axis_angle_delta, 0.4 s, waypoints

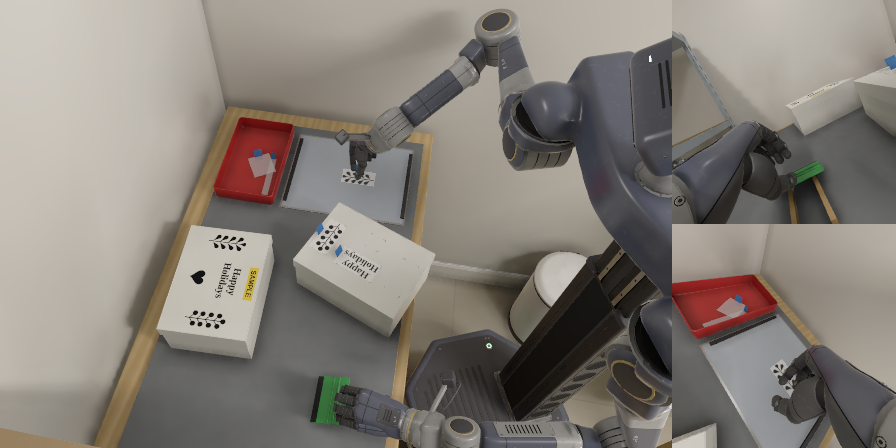R 354 -454 129, 16 19 -97, 7 -98 -18, 8, tips 15 31 124, 16 63 126, 6 44 74, -10 40 66, -22 39 60. L 484 75 82, 40 -45 -80, -77 32 -56, 20, tips 15 -29 125, 21 -64 125, 4 -64 125, -12 -65 122, -27 -67 110. Base. Camera 587 379 1209, -12 -53 -84, -98 21 1

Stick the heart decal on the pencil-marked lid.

right position: -5.5 -13.4 -6.0; rotation: 0.00 0.07 -1.00 27.1; gripper: 0.8; thumb: 0.0 0.0 0.0; index: 0.0 0.0 0.0; middle: 0.0 0.0 0.1; ring: 0.0 0.0 0.0; little: 0.0 0.0 0.0
left position: 0.0 0.0 0.0; gripper: 1.9; thumb: 0.0 0.0 -0.1; index: 0.0 0.0 0.0; middle: 0.0 0.0 0.0; ring: 0.0 0.0 0.0; little: 0.0 0.0 0.0
base: 0.0 0.0 0.0
